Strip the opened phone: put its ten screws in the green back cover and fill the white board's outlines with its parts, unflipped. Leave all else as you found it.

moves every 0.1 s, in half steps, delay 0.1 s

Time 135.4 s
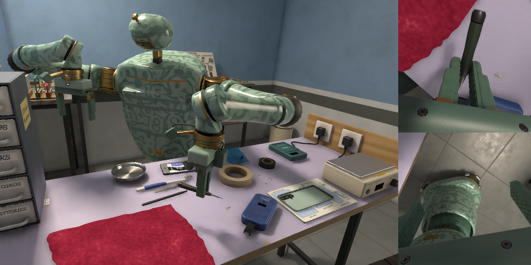C520 R398563448500600500404500530110e337522484 L503585376496600501541500591013e564541417

L417484557504500507500
L417484557504500507500
L415484556504500507500
L420486554504500507500
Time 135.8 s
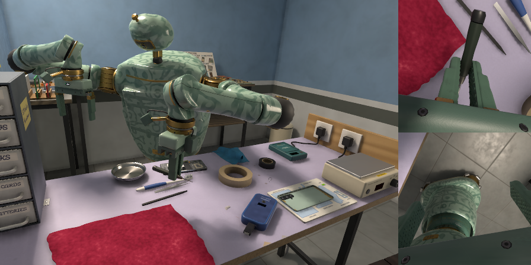C520 R398563448500600500404500530110e337522484 L485581388492600504541500591013e556542412

L425486552502500509500
L440490541e458514484
L459492529501500504500
L481496515
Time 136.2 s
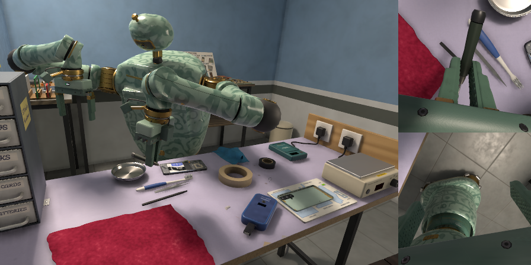C520 R398563449500600500404500530110e337522484 L469579399487599505541500591013e545543408

L494498505
L500498500501500501500
hold
B499500501
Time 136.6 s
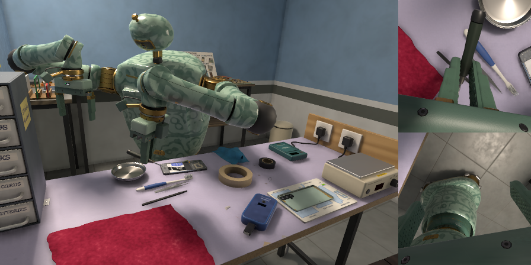C520 R398563448500600500404500530110e337522484 L467578401486599506541500591013e543544407

B494501509
B484503524
B472504540
L505496506 B462505554
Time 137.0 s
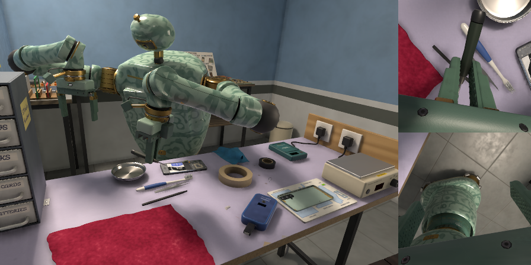C520 R402564448500600501404500526110e340522482 L472578403486599506538500593013e549544413

B456506562
B454506566
B455505565
B459505559
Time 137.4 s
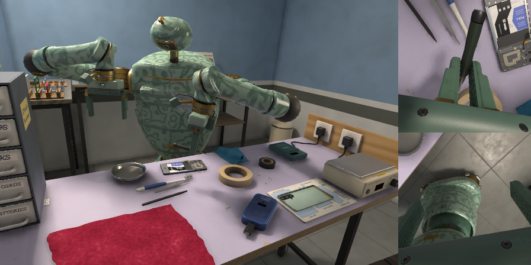C520 R426563455500600500400500509110e358522476 L503578423485599503520500598013e577544445

B466505549
B476504535
B487502518
hold
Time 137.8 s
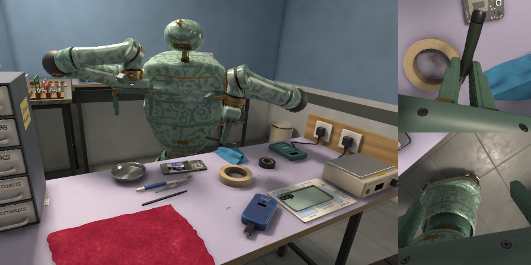C520 R444563463500600500400500493110e374522473 L525578443484599500505500600013e595544476

hold
hold
hold
hold
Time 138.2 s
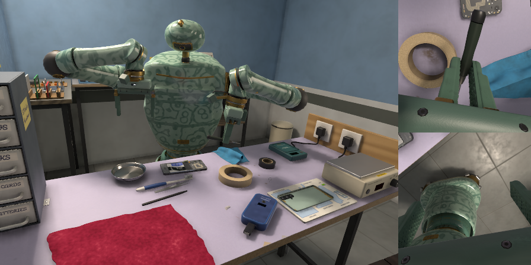C520 R445563463500600500400500493110e375522473 L526578444485599501504500600013e595544478

hold
hold
hold
R524492494499504493460 L486500502501502513500
R553482487501510486460 L470502503502504528500
